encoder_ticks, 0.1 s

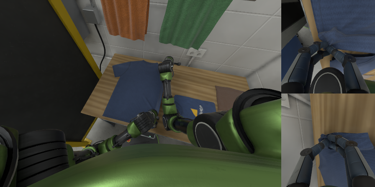R joints 0 11 112 -35 -60 -166, 632 -340 943, 34 -43 -84, -84 27 -48, 0, tips 0 -4 145, 12 8 146, -12 8 146. L joints -69 -11 134 -14 -82 -137, 211 -129 871, -14 -26 -95, 88 -48 0, 0, tips 0 3 144, 12 -9 146, -12 1 143. Torso joints 563. Base. Head -8 62. Camera 96 -10 1550, 46 -6 -88, -14 -99 0
2054,2171,3322,1651,1361,162,0,0,-4,145,12,8,146,-12,8,146,1264,1927,3569,1885,1113,494,0,0,3,144,12,-9,146,-12,1,143,563,0,0,2048,1958,2752

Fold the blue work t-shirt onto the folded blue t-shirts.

1996,2178,3310,1588,1378,154,0,0,27,123,12,-18,132,-12,-17,132,1292,1906,3588,1913,1128,496,0,0,-25,123,12,17,132,-12,16,134,563,0,0,2048,1957,2752
